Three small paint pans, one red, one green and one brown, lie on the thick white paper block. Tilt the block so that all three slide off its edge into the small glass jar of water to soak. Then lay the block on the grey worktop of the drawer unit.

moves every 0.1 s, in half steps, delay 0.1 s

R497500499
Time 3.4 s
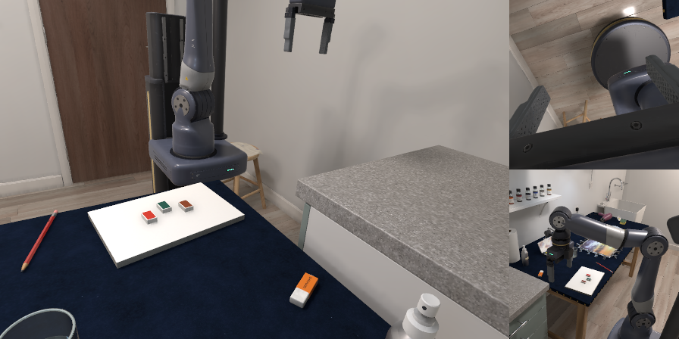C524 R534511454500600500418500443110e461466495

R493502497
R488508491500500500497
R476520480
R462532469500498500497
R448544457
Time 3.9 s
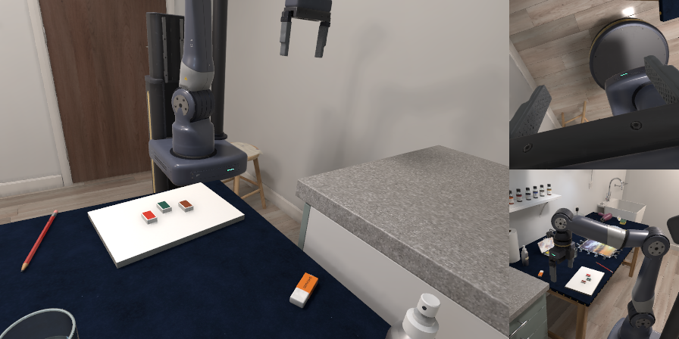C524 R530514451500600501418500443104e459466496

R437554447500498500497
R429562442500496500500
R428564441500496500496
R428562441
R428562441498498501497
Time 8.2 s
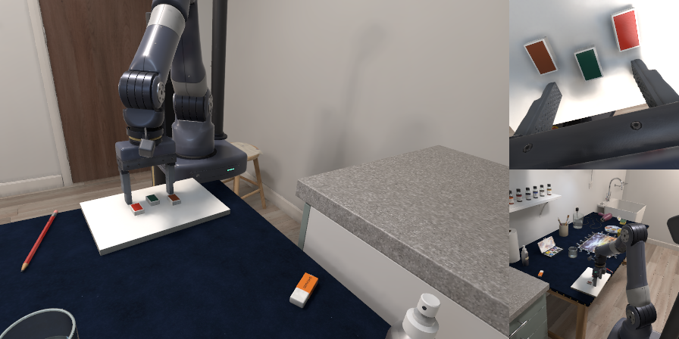C524 R446591399501600500420500440081e450474462

R472508524
R483508518501502502500
R494508509
hold
R498508504
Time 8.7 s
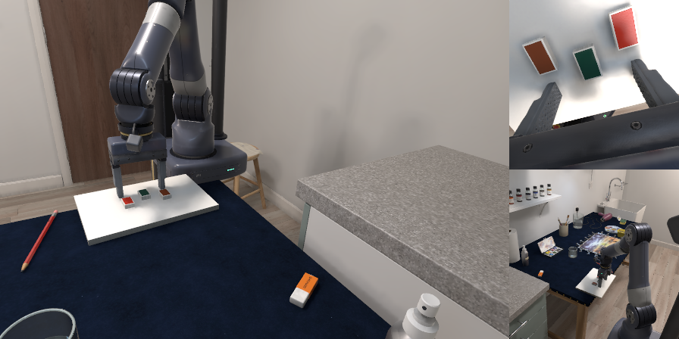C524 R442591402500600500418500443081e449473464

hold
R500500500500500500500
R499498503
R496492505499500498496
R495482508500504496500
R495474510498508489491
R492474514496514482500
R491476520494518475493
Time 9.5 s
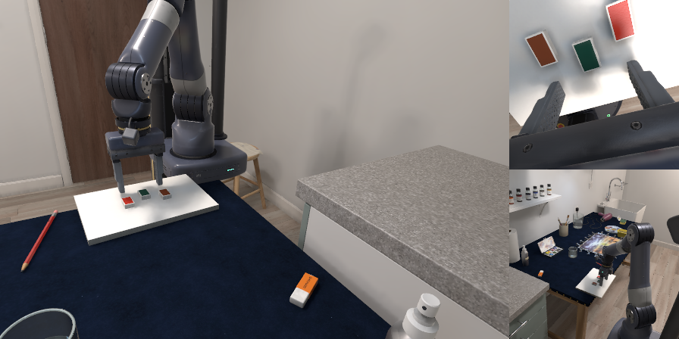C524 R441587404505600499416504446071e448472467

R490480522495520473500
R490484525496520470495
R489486523495522468500
R489492521495522468497
R491496520495522468500
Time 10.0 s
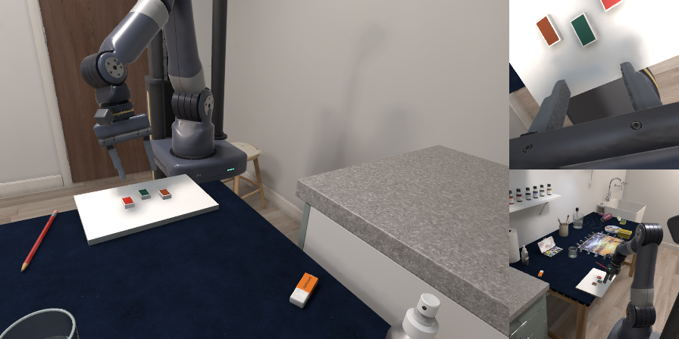C524 R438582410532594490411526463056e442470475

R491500520497522469497
R490502518496520470500
R490504518495520468497
R490504518495522468500
R490504518496522470500
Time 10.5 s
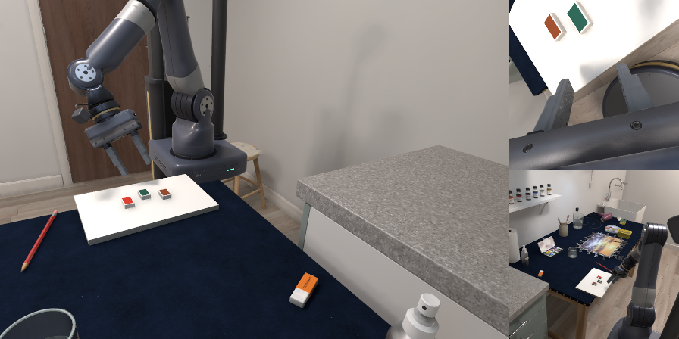C524 R435582415555580476417551479050e434471475

R489504516496522470500
R491504515496522470496
R493506511495522468500
R497508507495522468500
R498512501496520470500
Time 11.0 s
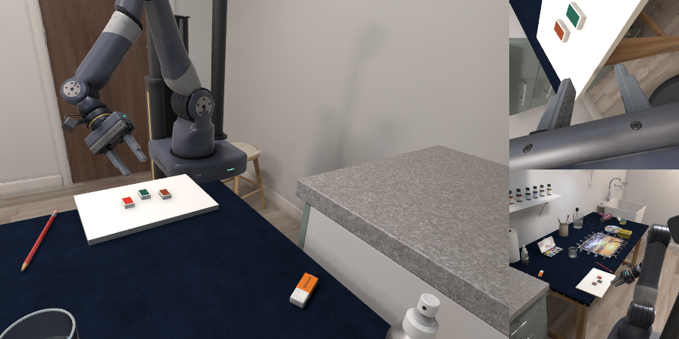C524 R433583419569560459432573492046e422476472

R501514497496522470500
R501516494495522468500
R503516493495522468500
R503516493495522468500
R501516494496522470500
